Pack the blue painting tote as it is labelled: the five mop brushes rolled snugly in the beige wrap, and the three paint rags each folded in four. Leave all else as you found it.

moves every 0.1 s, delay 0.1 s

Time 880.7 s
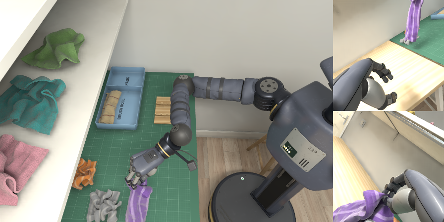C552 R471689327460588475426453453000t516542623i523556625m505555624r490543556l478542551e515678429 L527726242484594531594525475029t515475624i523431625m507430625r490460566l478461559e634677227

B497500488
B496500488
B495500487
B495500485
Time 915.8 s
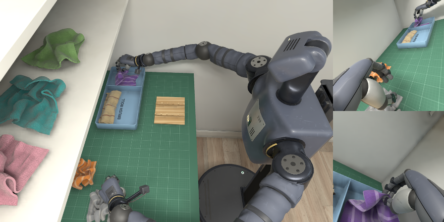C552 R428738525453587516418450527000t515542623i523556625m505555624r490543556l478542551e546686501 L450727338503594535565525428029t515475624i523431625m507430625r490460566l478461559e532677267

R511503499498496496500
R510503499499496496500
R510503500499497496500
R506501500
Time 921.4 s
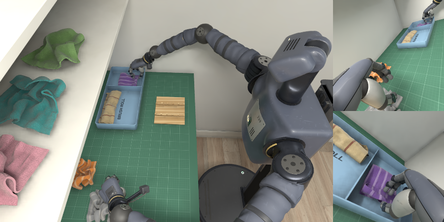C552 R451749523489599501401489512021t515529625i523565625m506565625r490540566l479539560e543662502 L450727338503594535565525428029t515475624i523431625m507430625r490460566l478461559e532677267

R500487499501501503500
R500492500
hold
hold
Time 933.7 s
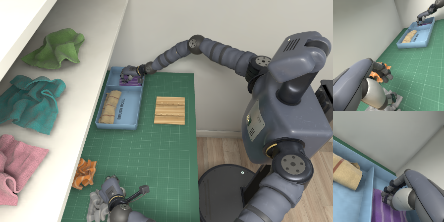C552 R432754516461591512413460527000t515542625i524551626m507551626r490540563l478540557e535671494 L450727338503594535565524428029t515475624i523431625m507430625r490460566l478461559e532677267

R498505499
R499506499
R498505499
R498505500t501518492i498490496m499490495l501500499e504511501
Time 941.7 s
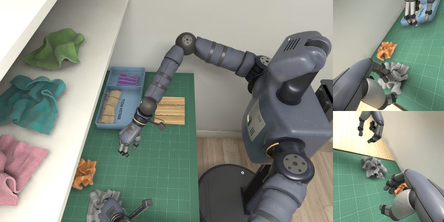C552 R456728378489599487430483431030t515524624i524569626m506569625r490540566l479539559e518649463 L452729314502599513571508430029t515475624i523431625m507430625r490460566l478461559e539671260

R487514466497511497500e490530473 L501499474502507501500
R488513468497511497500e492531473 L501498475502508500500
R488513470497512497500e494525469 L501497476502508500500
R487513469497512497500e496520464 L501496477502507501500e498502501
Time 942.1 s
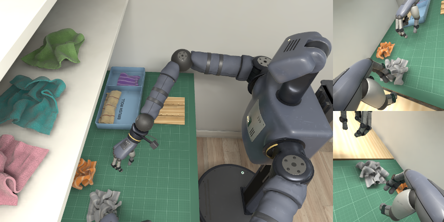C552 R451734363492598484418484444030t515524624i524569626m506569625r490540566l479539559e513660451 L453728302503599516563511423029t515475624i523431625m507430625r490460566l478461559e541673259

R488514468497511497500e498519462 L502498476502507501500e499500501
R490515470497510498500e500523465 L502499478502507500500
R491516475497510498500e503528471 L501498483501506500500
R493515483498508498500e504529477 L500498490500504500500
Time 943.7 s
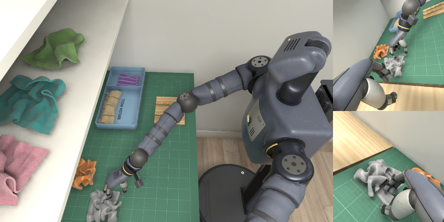C552 R443756342496598479404490475030t515524624i524569626m506569625r490540566l479539559e519691418 L453727288506598519549514414029t515475624i523431625m507430625r490460566l478461559e537674262

R500506500
R500506500
R501507500
hold
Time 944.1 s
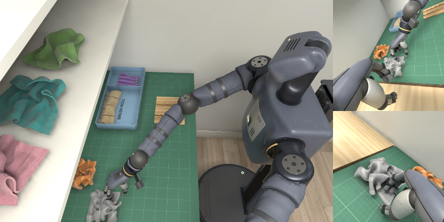C552 R443759342496598479404490475030t515524624i524569626m506570625r490540566l479539559e520693417 L453727288506598519549514414029t515475624i523431625m507430625r490460566l478461559e537674262

R500501500
Rm501499500
hold
Ri500499499m501500500
R499501500500500499500t500504499i500497499m500498499r500500499
R499501499501499499500t500508499i500495499m499497499r500500497l501500498
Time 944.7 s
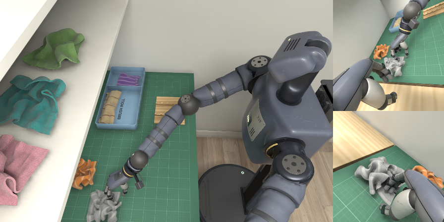C552 R443759342496598479404491475029t515524624i524569625m507569625r490540566l479539559e520693416 L453727288506598519549514414029t515475624i523431625m507430625r490460566l478461559e537674262

R498501499t501510498i500495499m499496499
R498501499t500505499i500497500m500498500r500500497l501501497
R498501500501500499500t500505499i499497500m500497500r500500497l501500497
R498500500t500501500i500499500m500499500r500500497l501500497
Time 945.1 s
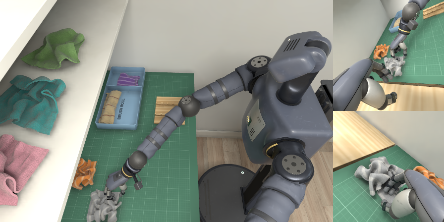C552 R442760342497598480404492474016t516533622i524564624m506565624r490540563l479539557e521693414 L453727288506598519549514414029t515475624i523431625m507430625r490460566l478461559e537674262

R498500500501499500500t499498502i500499501m500498502r500500504l500500503
R498501500500499501500i500501501m500501501
R498501500499499502500t500502500i500498500m500499500r500501502l500500502 L500500500
R498501500t500503501i500495500m500497501r500500502l500500502
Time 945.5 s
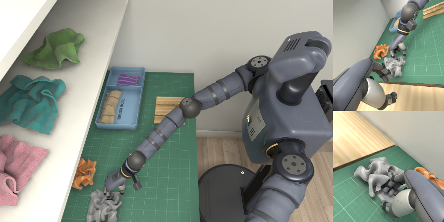C552 R441760341497598481404491473016t515532624i523563625m506562624r490540565l479539559e522693412 L453727288506598519549514414029t515475624i523431625m507430625r490460566l478461559e537674262

R498501500500499501500t500504500m500497501l500500501
R498501499500499501500i500496500m500497501
R498502500i500499500m501500500
Rt501506498i500498499m500498499r500501499l500500499
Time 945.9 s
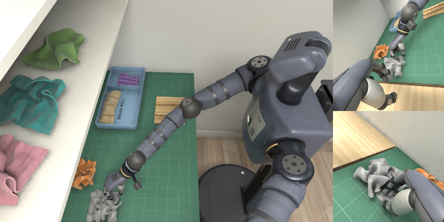C552 R440759341495598481405490472010t515534625i523558625m506559625r490540566l479539560e522693411 L453727288506598519549514414029t515475624i523431625m507430625r490460566l478461559e537674262

R499502500t501511497i499496499m500497499r500500497l500500497
Rt501512496i499495498m499496498l501500497
R499501500r500500497
Rr500500497l501501497
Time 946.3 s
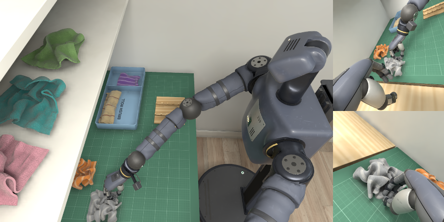C552 R440760341495598481405490472000t516542622i523554624m506556623r491540564l479539557e522693410 L453727288506598519549514414029t515475624i523431625m507430625r490460566l478461559e537674262

Rt500504499m500498500
Rt500502500i500499500m500499500r500500497
Rt500497501i501501501m500501501r499500497l500500498
Rt500499501i500500501m500500501
Rt500501500i500499500m500499500r499501498l500501498
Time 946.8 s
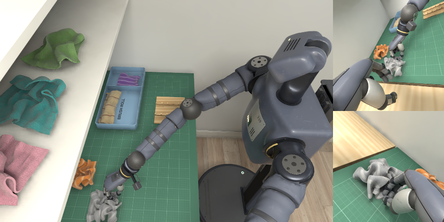C552 R440760341495598481405490472000t516543622i523555624m506556624r491540560l479540554e522693410 L453727288506598519549514414029t515475624i523431625m507430625r490460566l478461559e537674262

Rt500503499
Rt500505499i500497499m500498500r500501499l500501499
Rt500506498i500497499m500497499r500501498l500501499
hold
Rt500506498i499496499r500501499
Rm500497499r500502499l500500499
hold
R500499500
R500497500m500496499
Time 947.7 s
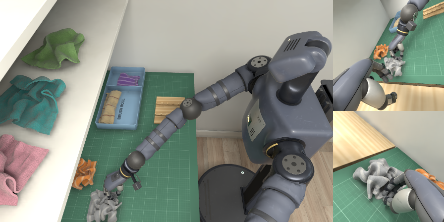C552 R440760341495598481405490472000t516543623i523554625m506555624r490543556l478542551e522693410 L453727288506598519549514414029t515475624i523431625m507430625r490460566l478461559e537674262

R500496500t500505498i499497499m500497499
R500495500t500501500i500499500m500499500
R501495500r500499501l501499501
R501494501r500499502l501499502
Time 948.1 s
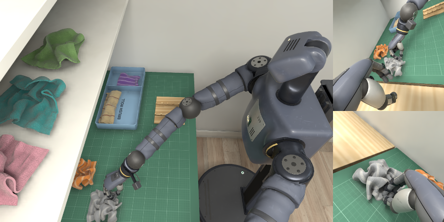C552 R440758341495598481405490472000t516543623i523553625m506554624r490543556l478542551e522692411 L453727288506598519549514414029t515475624i523431625m507430625r490460566l478461559e537674262

R502492502500500501500r500499503
R503490504l500500502
R504489505500499501500
R504489506500499501500
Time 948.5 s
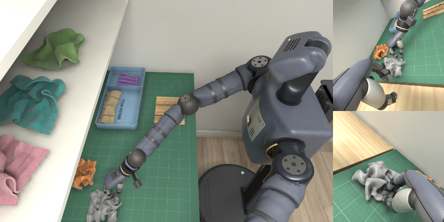C552 R441755342494598481405489472000t516543623i523553625m506554624r490542559l479541553e520691416 L453727288506598519549514414029t515475624i523431625m507430625r490460566l478461559e537674262

R504490505
R504489504500500501500e495492514
R504489505
R505489506500499501500
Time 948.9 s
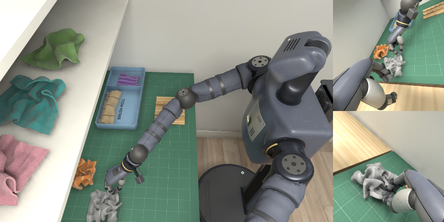C552 R442750344493598481405487471000t516543623i523553625m506554624r490542559l478541554e517689423 L453727288506598519549514414029t515475624i523431625m507430625r490460566l478461559e537674262

R505489505
R504490505
R502494503
hold
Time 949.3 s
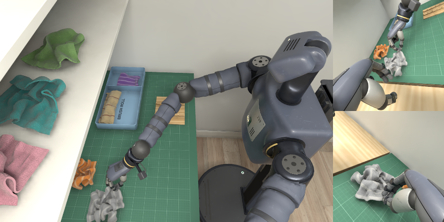C552 R444746346492598481405486471000t516543623i523553625m506554624r490542559l478541554e516687429 L453727288506598519549514414029t515475624i523431625m507430625r490460566l478461559e537674262

hold
hold
hold
R501489502500500502500 L502499501501500501500
R501477504499499503500 L503497502502500502500
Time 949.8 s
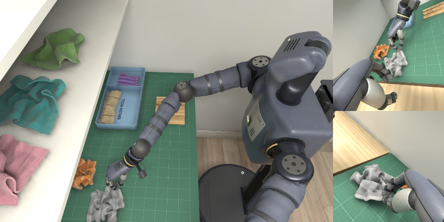C552 R444745347492598481405487471000t516543623i523553625m506554624r490542559l478541554e516686429 L453727288506598519549514414029t515475624i523431625m507430625r490460566l478461559e537674262

R501472505499499503500 L504497503503500502500
R501473505499499503500e496486513 L504497503503500502500
R500473505499499503500e496485512 L503497503503500502500
R501473505499499503500e497486513 L503497502503500501500
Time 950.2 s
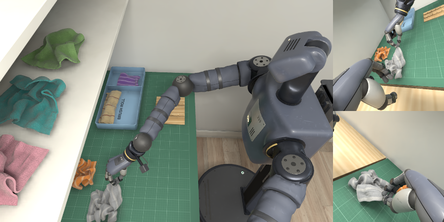C552 R444735348488597479407482470000t516543623i523553625m506554624r490542559l478541554e514682435 L454726290503597523548518414029t515475624i523431625m507430625r490460566l478461559e539675260

R502473506499499503500 L503497502503500501500
R502473507499499503500 L503497504503500502500
R503473508499499503500 L504497507503501502500
R505474510500499503500 L505496510504501502500
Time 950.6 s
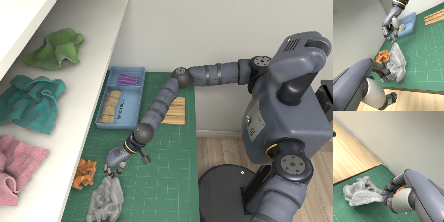C552 R445723351483596478408477469000t516542623i523553625m506554624r490542559l478541554e513676441 L455724291501596527548523415029t515475624i523431625m507430625r490460566l478461559e541675258

R506474512500499503500 L505496512505501503500
R507475514500499504500e501487520 L506496513505501503500
R508475515500499504500e501485519 L506496514505501503500
R509476515500500503500e502485519 L506496514506500503500
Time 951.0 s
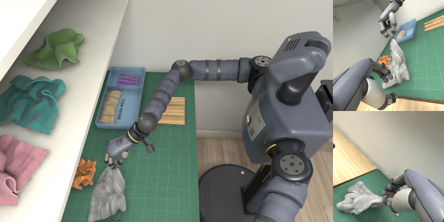C552 R447712356478595477410472467000t516542623i523553625m506554624r490542559l478541554e513671449 L457723296498594533545531416029t515475624i523431625m507430625r490460566l478461559e544676256

R508475514500500503500 L505496513506500503500
R508475514500499503500 L505496513505501503500
R508475514500499503500 L505496513505501502500
R508476515500500503500 L505496514505501502500
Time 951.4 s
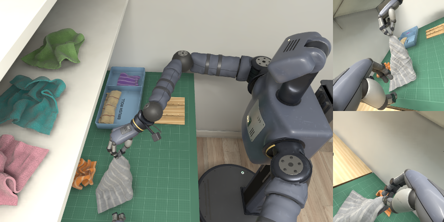C552 R450701362474594477412467467000t516542623i523553625m506554624r490542559l478541554e515666457 L460721302494591541543539419029t515475624i523431625m507430625r490460566l478461559e548677255

R508476515500500503500 L505496515505501503500
R509477515500499503500 L506497516505501503500
R509479515500499503500 L506498518505500503500
R508482516500500502500e507488517 L506498520505500502500
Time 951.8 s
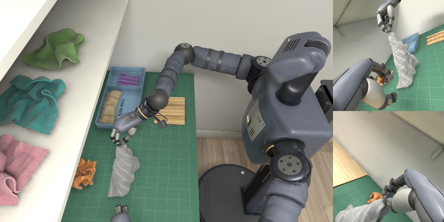C552 R454690368469592477414463466000t516542623i523553625m506554624r490542559l478541554e517661464 L462719309491588547540547421029t515475624i523431625m507430625r490460566l478461559e550679254

R508482516500500502500 L506498521505500502500e504509500
R508482516 L506498521505500503500e504514501
R509483516500500501500 L506498521505500503500e505513501
R509483516500500502500 L506498521505500502500e504512501
